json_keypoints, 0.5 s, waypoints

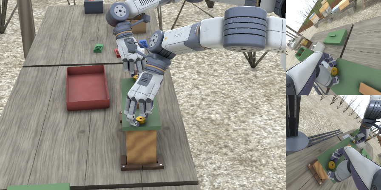R 609 -144 164, -1 -1 -100, -39 92 -1, 38, tips 15 20 124, 24 73 125, 6 73 125, -10 40 65, -21 39 59. L 616 147 165, -1 0 -100, -65 -76 0, 37, tips 14 -20 124, 24 -73 125, 6 -73 126, -10 -41 65, -21 -39 58. Base. Camera 679 1350 850, -5 -89 -45, -100 7 -1
{"right": {"points": [610.3, -142.0, 284.1, 620.0, -170.5, 164.4, 597.6, -117.2, 163.9], "thumb": [15.3, 20.3, 124.4], "index": [23.5, 72.9, 125.5], "middle": [6.3, 73.3, 125.2], "ring": [-9.6, 40.1, 65.2], "little": [-21.5, 39.1, 59.1]}, "left": {"points": [617.3, 146.9, 285.0, 597.4, 125.5, 165.2, 634.6, 169.3, 164.9], "thumb": [14.5, -20.4, 124.0], "index": [24.2, -73.1, 125.1], "middle": [6.3, -72.7, 125.6], "ring": [-9.7, -40.6, 65.0], "little": [-21.4, -38.5, 58.1]}, "base": [0.0, 0.0, 0.000]}

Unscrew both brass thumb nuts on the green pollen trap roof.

{"right": {"points": [610.7, -143.2, 284.2, 590.6, -166.3, 164.5, 626.3, -119.5, 164.0], "thumb": [15.2, 20.5, 124.4], "index": [23.4, 73.3, 125.6], "ring": [-9.6, 40.0, 65.0], "little": [-21.4, 38.8, 59.6]}, "left": {"points": [615.4, 147.3, 285.9, 585.8, 153.1, 166.3, 642.4, 142.7, 165.6], "thumb": [14.6, -20.5, 124.0], "index": [24.1, -73.6, 124.6], "middle": [6.3, -72.5, 125.6], "ring": [-9.7, -40.6, 65.9], "little": [-21.4, -38.8, 58.5]}, "base": [0.0, -0.1, 0.000]}
